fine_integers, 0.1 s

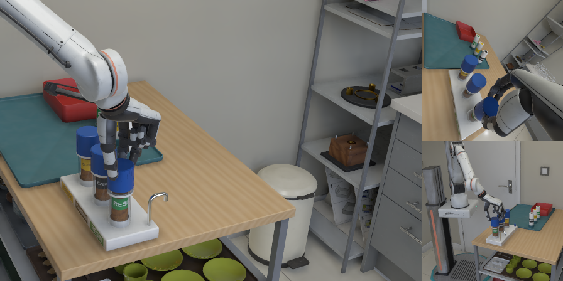R 453 -342 184, 1 -2 -100, 91 42 0, 49, tips 22 31 176, 34 101 179, 9 102 178, -14 61 80, -31 59 72. Base. Camera -385 -1318 915, 67 58 -46, 68 -73 8
45297,-34194,18434,16829,26331,-252,4947,2178,3093,17636,3413,10124,17862,908,10216,17830,-1427,6122,7970,-3095,5902,7213,0,0,0

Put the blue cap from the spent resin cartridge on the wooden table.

45309,-34343,18635,10634,29502,-145,3445,2281,6587,16636,3141,8172,17396,872,8440,17243,-1464,6091,7974,-3023,5865,7257,10,6,-5
